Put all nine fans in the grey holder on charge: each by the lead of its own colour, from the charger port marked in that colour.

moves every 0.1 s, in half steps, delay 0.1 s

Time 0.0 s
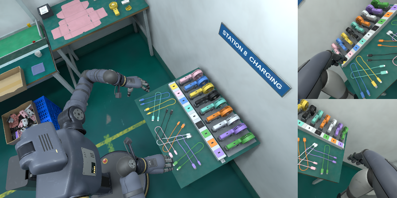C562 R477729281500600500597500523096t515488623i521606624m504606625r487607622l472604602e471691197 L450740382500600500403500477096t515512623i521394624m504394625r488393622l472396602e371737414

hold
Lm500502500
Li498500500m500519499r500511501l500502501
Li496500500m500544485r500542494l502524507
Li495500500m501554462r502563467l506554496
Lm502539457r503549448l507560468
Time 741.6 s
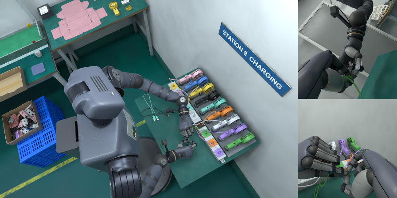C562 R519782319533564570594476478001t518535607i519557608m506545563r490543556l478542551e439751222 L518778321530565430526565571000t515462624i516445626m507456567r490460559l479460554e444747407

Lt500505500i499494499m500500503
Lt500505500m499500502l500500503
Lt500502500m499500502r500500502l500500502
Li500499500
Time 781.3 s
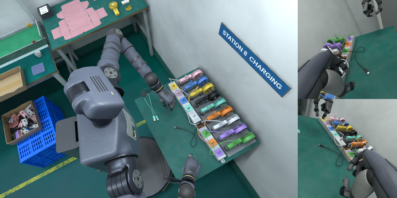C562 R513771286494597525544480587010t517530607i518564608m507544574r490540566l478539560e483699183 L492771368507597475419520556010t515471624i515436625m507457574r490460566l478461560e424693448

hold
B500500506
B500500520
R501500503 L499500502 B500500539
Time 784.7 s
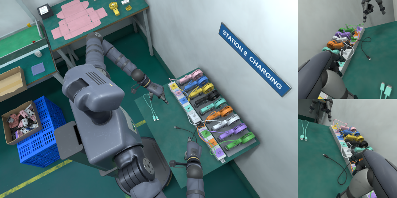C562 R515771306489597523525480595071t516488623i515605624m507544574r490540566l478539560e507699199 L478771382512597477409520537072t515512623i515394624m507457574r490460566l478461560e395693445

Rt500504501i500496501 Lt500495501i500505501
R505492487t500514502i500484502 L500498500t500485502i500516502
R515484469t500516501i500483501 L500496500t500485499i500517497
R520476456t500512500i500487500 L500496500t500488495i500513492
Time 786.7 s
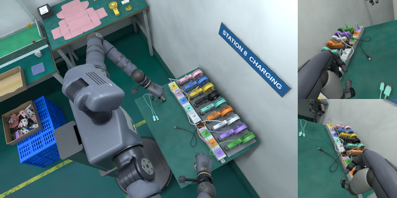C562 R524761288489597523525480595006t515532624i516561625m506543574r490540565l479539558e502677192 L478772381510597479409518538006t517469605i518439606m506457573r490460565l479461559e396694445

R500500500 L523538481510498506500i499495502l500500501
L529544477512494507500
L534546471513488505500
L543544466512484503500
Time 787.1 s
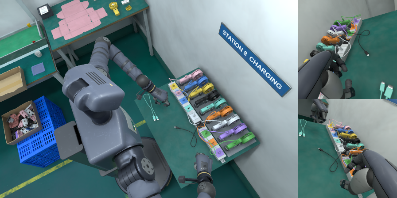C562 R524761288489597523525480595008t515531625i516563626m506544574r490540566l479539559e502677192 L483781377505599486408510537010t517471606i518435608m506456574r490460566l479461560e405704444

L547542459510478502500
L552538454509472499500e542594446
L554532453508464497500e535600432
L552524453504456495500e529598421
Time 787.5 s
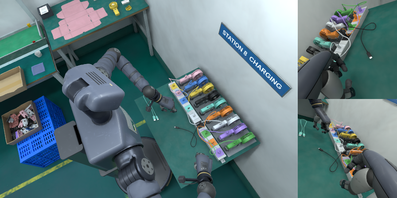C562 R524761288489597523525480595008t515531625i516563626m506544574r490540566l479539559e502677192 L493790369505600494403506522010t517471606i518435608m506456574r490460566l479461560e415722435

L549516451502450494500e524594411
L541512454500444496500e516588398
L532506459495438496500e508580393
L521502465494436498500e501570388
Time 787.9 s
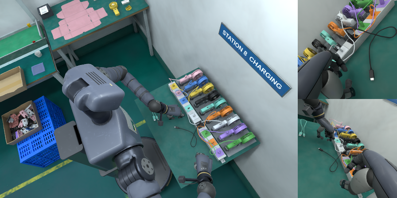C562 R524761288489597523525480595008t515531625i516563626m506544574r490540566l479539559e502677192 L504795359509600498401509485010t517471606i518435608m506456574r490460566l479461560e421742416

L507502473494434500500e498560386
L495502476495434502500e492548388
L486500481495438502500e491536392
L479500483496442505500e489524402
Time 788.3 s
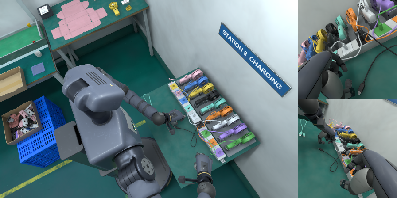C562 R524761288489597523525480595008t515531625i516563626m506544574r490540566l479539559e502677192 L507795353510599498421507440010t517471606i518435608m506456574r490460566l479461560e420755392

L474502485497448507500e491516412
L473500487497454507500e492510425
L474500489498464506500e492506440
L478500491500472504500e494502456
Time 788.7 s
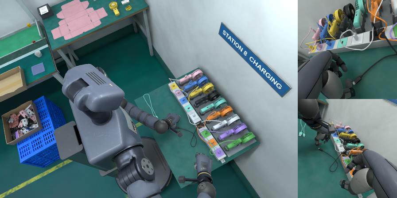C562 R524761288489597523525480595008t515531625i516563626m506544574r490540566l479539559e502677192 L501795349507600498451502413010t517471606i518435608m506456574r490460566l479461560e418759372

L484500496500482504500e497500471
L494500498499492502500
L498500499
hold
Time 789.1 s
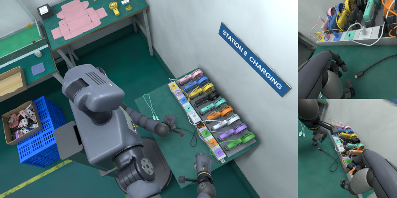C562 R524761288489597523525480595008t515531625i516563626m506544574r490540566l479539559e502677192 L498795348505600498464500407010t517471606i518435608m506456574r490460566l479461560e417760365

hold
hold
L509522499502500505500
L519544501502500510500
L519548501503500508500
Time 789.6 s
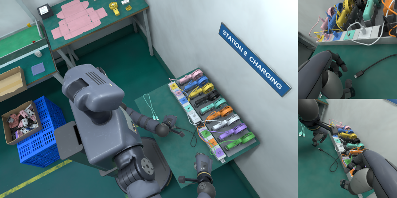C562 R524761288489597523525480595008t515531625i516563626m506544574r490540566l479539559e502677192 L498797348503600499464500407010t517471606i518435608m506456574r490460566l479461560e418760365

L515540500
L509532499
L502522501
L500512500
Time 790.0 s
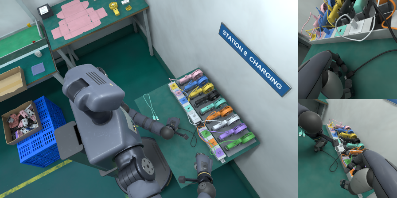C562 R524761288489597523525480595008t515531625i516563626m506544574r490540566l479539559e502677192 L502806348500600500464500407010t517471606i518435608m506456574r490460566l479461560e421759363

hold
hold
hold
Lt500495500i500504501
hold
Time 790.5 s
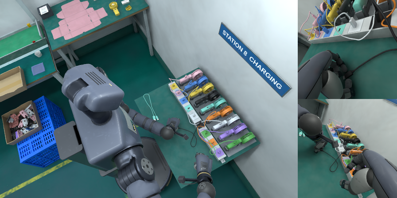C562 R524761288489597523525480595008t515531625i516563626m506544574r490540566l479539559e502677192 L502807348500600500464500407010t517471606i518436607m506456574r490460566l479461560e421759363

hold
Li500504501
Li500504501
Lt500498501i500504501
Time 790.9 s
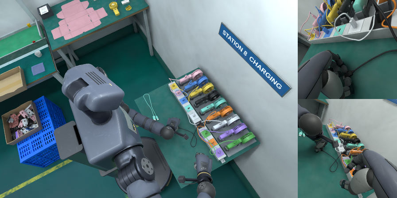C562 R524761288489597523525480595008t515531625i516563626m506544574r490540566l479539559e502677192 L502807348501600501464501407004t517466606i518439607m506456574r490460566l479461560e421759363

Li500504500
Lt501500500i500500501
Lt501500499i501502499r500500499
Lt501497498i501504498m500500497r500500497l501499498
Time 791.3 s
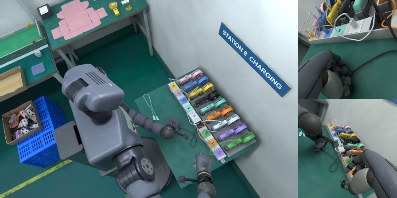C562 R524761288489597523525480595008t515531625i516563626m506544574r490540566l479539559e502677192 L502807348501600501464501407002t517465607i518440608m506456574r490460566l479461560e421759363

Lt501495498i501506498
Lt500496498m500500497r500500497l501500497
Lt500496498m500500497r500500497l500500498
Lm500500497r500500497l500500498
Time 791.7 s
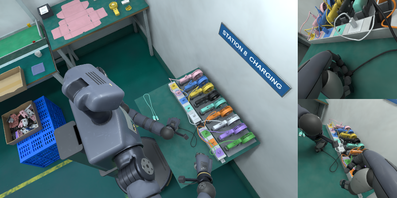C562 R524761288489597523525480595008t515531625i516563626m506544574r490540566l479539559e502677192 L502807348501600500464501407001t518465606i519441607m506456571r490460563l479461557e421759363

Lt500495498m500500497r500500497l500500498
Lm500500497r500500497l500499498
hold
R496502516505496498500 L496496498t501491496i501509496m500500497r500499498l500499498
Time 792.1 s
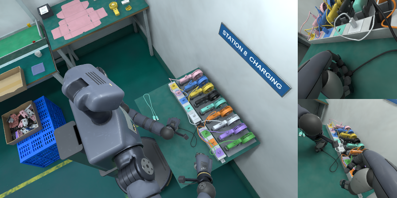C562 R524761288489597523525480595008t515531625i516563626m506544574r490540566l479539559e502677192 L502807348501600501464501407001t517464606i519441607m506456567r490460559l479460554e421759363

R489506543511488494500 L496480498t502487493i503513493m500499498
R485510563517480490500 L498464504497504497500t502486492i503514492m500499498l500499498
R484508569522476490500 L499456508494510489500t502485492i502514492r500499499e482502532
R482506568524474489500 L497458512491516481500
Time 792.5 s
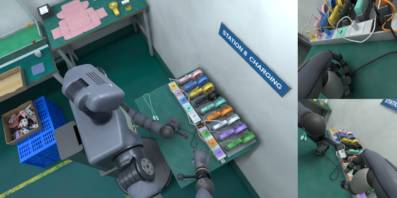C562 R522763296491595530516472595008t515531625i516563626m506544574r490540566l479539559e505684194 L502803348501600499463500407001t518464606i521442607m506455564r490459557l478459552e421759364

R484504565525474487500 L497462512489518476500r499499499
R483504560525474487500 L498470510489520476500
R485506557525474487500 L498476510489520474500
R488506556525474487500 L498478510489520474500
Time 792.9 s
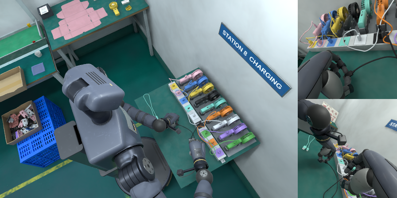C562 R519763311492589545494454589008t515531625i516563626m506544574r490540566l479539559e508699199 L502795350517598491451500413001t517464606i518442608m506455563r490458556l478458551e412759374

R488506554522474488500 L498480510489520476500
R486506555522474488500e506564542 L499482508489520476500
R486506555525474487500e507564546 L497486507487518475500
R488508556525474487500 L497486507487518475500
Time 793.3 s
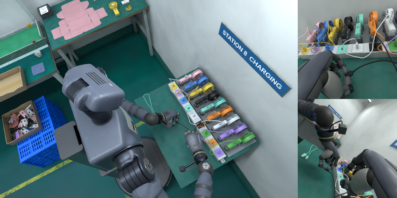C562 R516765324489580559473441576008t515531625i516563626m506544574r490540566l479539559e508715207 L502790351532592479438504421001t518464606i518442608m506455563r490458556l478458551e403757386

R487510557522474488500 L499486508489520474500
R483512560522474488500 L500486506489520474500
R483516562520478489500 L500488506487520475500e473470549
R486520559514484493500 L500486504487520475500e478472543
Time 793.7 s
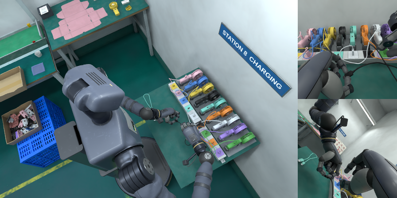C562 R512766337483569570453432556008t515531625i516563626m506544574r490540566l479539559e509729220 L502787352545582465429510431001t518464606i518441608m506455563r490458556l478458551e395752397

R488524549 L500486500489518476500e479478530
R491520531 L500490496492514484500e485488515
L500494496497506492500e493494506
hold
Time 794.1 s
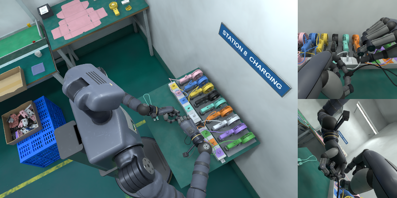C562 R509771348480565573447430548008t515531625i516563626m506544574r490540566l479539559e510736231 L503783352552571452422517440001t518464606i518441608m506455563r490458556l478458551e391747404

hold
hold
R499500502
R496502500
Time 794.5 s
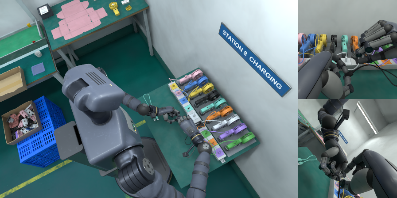C562 R509771348480565573447430548008t515531625i516563626m506544574r490540566l479539559e510736231 L503783352553570452422517440001t518464606i518441608m506455563r490458556l478458551e391747404

R486512496501500507500 L500500500
R478524495504500512500
R477530503502500510500
R481530509500500506500
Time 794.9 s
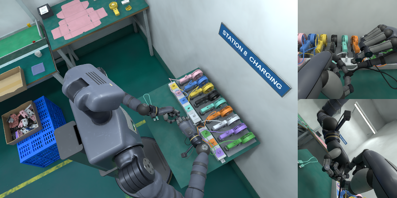C562 R507773347477564574451427548008t515531625i516563626m506544574r490540566l479539559e507738231 L503783352553570452422517440001t517464606i518442608m506455563r490458556l478458551e391747404

R486524514
R491516511e501506513
hold
R500502500
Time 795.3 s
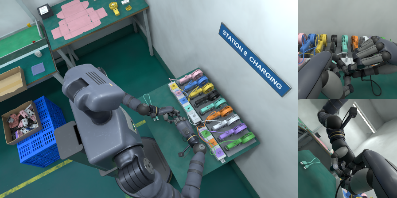C562 R503779350475563574453426548008t515531625i516563626m506544574r490540566l479539559e505741234 L503783352553570452422517440001t517464606i518442608m506455563r490458556l478458551e391747404

Rt501500499
hold
hold
Rt500502500i500496500 Li503515491m500500499r500499499
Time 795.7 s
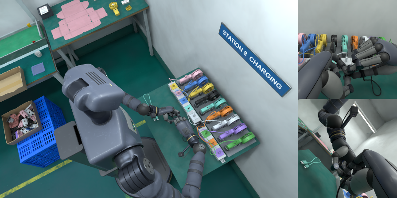C562 R503779350475563574453426548007t515531624i516563626m506544574r490540566l479539559e505741234 L503783352553570452422517440001t517464606i518442608m506455563r490458556l478458551e391747404

Rt499503501i500494500
Rt500503501i501494500
Rt500504500i501494500
Rt500506500
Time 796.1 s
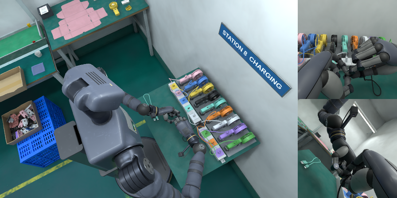C562 R503779350475563574453426548002t515534625i516557626m506544574r490540566l479539559e505741234 L503783352553570452422517440001t517464606i519442608m506455562r490457556l478458551e391747404

Ri500499499
Rt500505500
Rt500504498i501492498m500500499
Rt501508497i502487497m500500497r500500498l500500498
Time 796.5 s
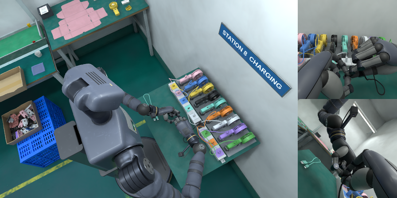C562 R503779350475563574453426548000t515538625i516557626m506544574r490540566l479539559e505741234 L503783352553570452422517440001t517464606i519442608m506455562r490457556l478458551e391747404

Rt502511496i503483495r500500497l501500497
Rt501512496m500500497r500500497
Rm500500497r500500497l501501497
Rm500500497r500500497
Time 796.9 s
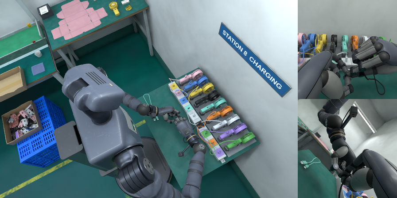C562 R503779350475563574453426548000t515538625i517554626m506544571r490540563l479539556e505741234 L503783352553570452422517440001t517464606i519442608m506455562r490457556l478458551e391747404

Rm500500497r500500497l500500498
Rm500500497r500500497l500500498
Lt501492496i501508495
Rm500500497r500501498l500501498 Lt500499500i500501500
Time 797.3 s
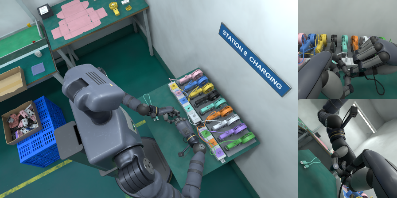C562 R503779350475563574453426548000t515538625i517555626m506544567r490540559l479540553e505741234 L503783352553570452422517440001t517464606i519442608m506455562r490457556l478458551e391747404

Lt500502500i500498500
Lt500503500i500497500
Rm500501498r499501499l500501499 Lt500504501i500496500
Lt500506501i499494500m500501503r500501502l500501501
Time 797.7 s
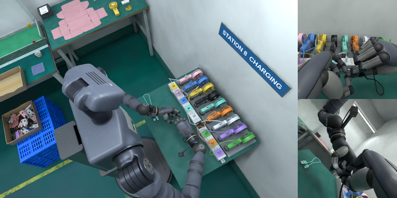C562 R503779350475563574453426548000t514538624i517554626m506544564r490541557l479541552e505741234 L503783352553570452422517440005t517467607i518440608m506455562r490457556l478458551e391747404

Lt500504500m500501507r501503503l500500503
Rr500501499 Lt500502499m500502507r500502506l500501503
Lm500500506r500501504l501502506
Lm500500505r500500503
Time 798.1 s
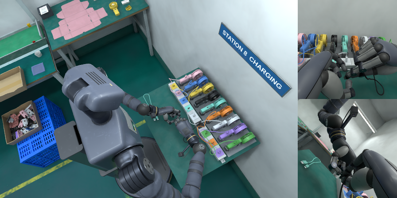C562 R503779350475563574453426548000t514538624i517554626m506545563r490542556l478541551e505741234 L503783352553570452422517440011t517471607i517434608m506457570r490460561l478459554e391747404

L496498505r500500502l500500503
L489496515r500500502l500500502
L482496527r500500502
L476494537m500500501r500500502
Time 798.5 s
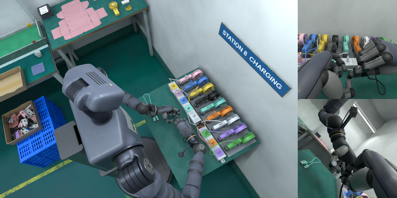C562 R503779350475563574453426548000t514538624i517554626m506545563r490542556l478541551e505741234 L501783354553570452422517440011t517472607i517434608m506457573r490460564l478461559e390746405

R502494494 L469492543r500500502
R510484480 L466490551
R524474469 L465488553
R535464463496500498500 L467488547e471454538
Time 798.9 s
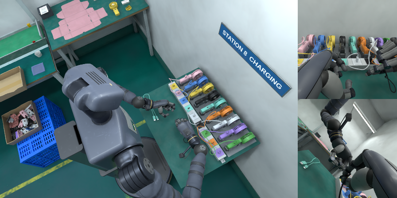C562 R505777347475563574453426548000t514538624i517554626m506545563r490542556l478541551e506740232 L494781364553570452422517440011t517472607i517434608m506457574r490460566l478461559e382739411

R548456473489504495500 L475492533
R563454489477508493500
R568458509470508489500e566438502 L498500504
R566466528468508489500e573438522
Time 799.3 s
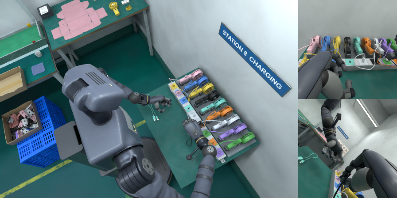C562 R517768342481573566452435558000t514538624i517554626m506545563r490542556l478541551e512732227 L490779370553570452422517440011t517472607i517434608m506457574r490460566l478461559e378732417

R562474543468510489500
R558480553467512486500
R553486561467512486500 L500500500
R550492567466510488500
